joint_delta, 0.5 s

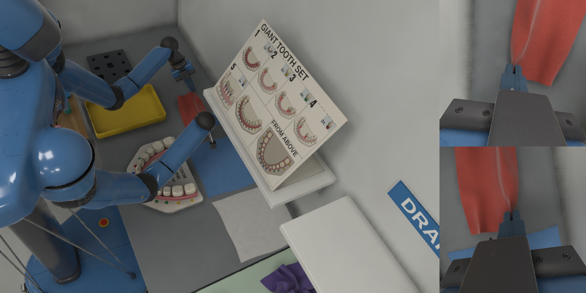R joints -30 28 78 17 -73 -67, 599 157 62, 32 50 -81, 93 1 37, 3. L joints 27 26 85 28 -98 -114, 606 370 66, 36 -34 -87, -93 -1 -38, 2. Torso joints 613. Base. Camera 163 -695 1252, 30 50 -81, 92 -38 10

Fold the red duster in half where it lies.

R460415665411557498502 L541415658582550461502 B500500500
